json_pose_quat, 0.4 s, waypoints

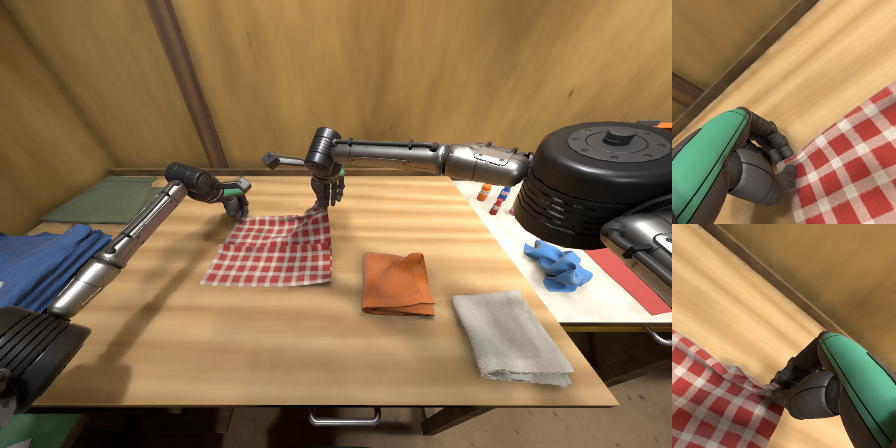R 654 37 906, 4 0 -100, 100 -1 4, 0, tips 15 42 124, 22 51 126, 4 48 126, -13 47 122, -28 49 109. L 675 284 833, -1 0 -100, -100 4 1, 9, tips 16 -39 121, 21 -61 123, 4 -65 124, -13 -64 122, -28 -66 109. Base. Head 0 32. Camera 164 0 1262, 75 0 -66, 0 -100 0
{"right": {"position": [0.654, 0.037, 0.906], "rotation": [0.013, 0.711, 0.703, 0.012], "gripper": 0.000, "thumb": [0.015, 0.042, 0.124], "index": [0.022, 0.051, 0.126], "middle": [0.004, 0.048, 0.126], "ring": [-0.013, 0.047, 0.122], "little": [-0.028, 0.049, 0.109]}, "left": {"position": [0.675, 0.284, 0.833], "rotation": [0.001, 0.693, -0.721, -0.003], "gripper": 0.009, "thumb": [0.016, -0.039, 0.121], "index": [0.021, -0.061, 0.123], "middle": [0.004, -0.065, 0.124], "ring": [-0.013, -0.064, 0.122], "little": [-0.028, -0.066, 0.109]}, "base": [0.000, 0.000, 0.000], "head": [0.001, 0.551]}

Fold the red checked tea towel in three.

{"right": {"rotation": [0.010, 0.712, 0.702, 0.009], "gripper": 0.001, "thumb": [0.020, 0.076, 0.105], "index": [0.018, 0.030, 0.116], "middle": [0.005, 0.037, 0.120], "little": [-0.028, 0.050, 0.109]}, "left": {"position": [0.670, 0.284, 0.832], "rotation": [-0.002, 0.693, -0.721, 0.000], "gripper": 0.000, "thumb": [0.019, -0.062, 0.111], "index": [0.020, -0.046, 0.119], "middle": [0.004, -0.056, 0.121], "ring": [-0.013, -0.059, 0.122], "little": [-0.028, -0.061, 0.109]}, "base": [0.000, -0.001, 0.000], "head": [0.000, 0.553]}
